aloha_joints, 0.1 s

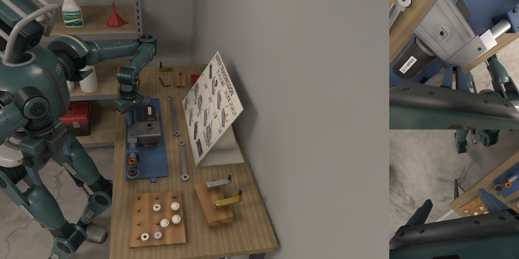R joints 114 63 -80 119 -64 111 -118, 339 -261 257, -1 0 -100, 0 100 0, 110. L joints 82 55 -81 135 89 -95 -124, 317 178 80, 0 0 -100, -41 -91 0, 9. Torso joints 369. Base. Camera 898 -712 928, -25 72 -65, 93 36 4
[1.437, 0.953, -1.409, 2.353, 1.552, -1.657, -2.170, 0.08, 1.985, 1.098, -1.400, 2.079, -1.117, 1.941, -2.058, 1.00, 0.369, 0.000, 0.000, 0.000]

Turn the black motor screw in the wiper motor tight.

[1.438, 0.946, -1.410, 2.347, 1.557, -1.664, -2.161, 0.22, 1.985, 1.098, -1.400, 2.079, -1.117, 1.941, -2.058, 1.00, 0.369, 0.000, 0.000, 0.000]
